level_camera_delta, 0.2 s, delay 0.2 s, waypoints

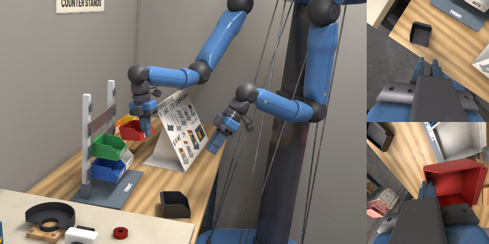R -99 500 1400, 19 98 -1, -88 18 45, 2. L 137 493 1266, -46 86 -20, -22 11 97, 21. Base. Camera 695, 2 30 95, 100 -8 0

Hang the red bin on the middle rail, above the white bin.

R477499468499476516498 L499500500 B500500500
